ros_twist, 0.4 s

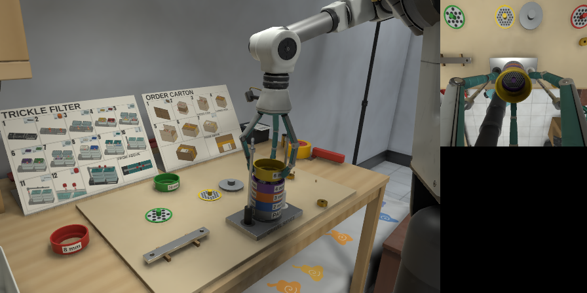R 259 -367 982, 0 0 -100, -90 -43 0, 78, tips 0 -45 199, 39 23 199, -39 23 200. Base. Camera 209 391 1301, 22 -92 -33, -97 -24 2

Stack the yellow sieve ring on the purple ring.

twist: {linear: {x: 0.000, y: 0.002, z: -0.026}, angular: {x: 0.00, y: 0.00, z: 0.00}}
gripper: {position: 0.063}
thumb: {thumb_x: 0.000, thumb_y: -0.004, thumb_z: 0.002}
index: {index_x: 0.004, index_y: 0.005, index_z: 0.001}
middle: {middle_x: -0.004, middle_y: 0.003, middle_z: 0.000}
cmd_vel: {linear: {x: 0.000, y: 0.000}, angular: {z: 0.000}}
